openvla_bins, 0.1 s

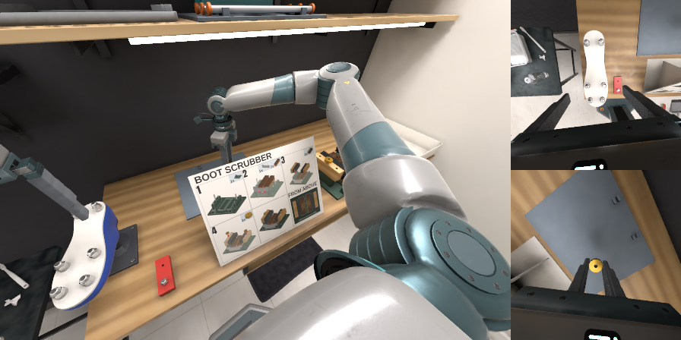R -115 -31 716, -1 72 70, 23 -68 70, 30. L -400 111 307, 0 72 69, 82 -39 41, 128. Base. Camera 583, 0 -72 -69

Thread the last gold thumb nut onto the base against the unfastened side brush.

145 122 131 128 119 120 0 128 128 128 128 128 128 255 128 128 128
